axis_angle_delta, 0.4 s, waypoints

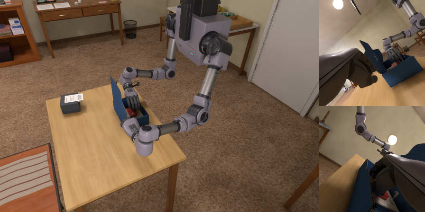R 404 -22 805, 4 56 -83, 6 83 56, 18, tips 16 32 123, 22 65 125, 5 65 125, -12 66 121, -32 66 109. L 523 196 884, 2 -69 -73, -3 73 -69, 11, tips 15 -35 124, 22 -60 125, 5 -61 125, -12 -62 122, -31 -62 110. Base. Camera 763 985 1702, -35 -68 -64, -89 45 2

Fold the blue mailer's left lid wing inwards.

right position: 0.0 -0.2 -0.7; rotation: -0.87 0.48 -0.07 0.2; gripper: 2.5; thumb: -0.2 -0.7 0.2; index: 0.0 0.0 0.0; ring: 0.0 0.0 0.0; little: 0.0 0.0 0.0
left position: 1.5 -4.8 -0.8; rotation: -0.19 -0.01 -0.98 10.3; gripper: 1.4; thumb: 0.0 0.2 0.0; index: 0.0 -0.1 0.0; middle: 0.0 -0.1 0.0; ring: 0.0 0.0 0.0; little: 0.0 0.0 0.0
base: 0.0 0.0 0.0
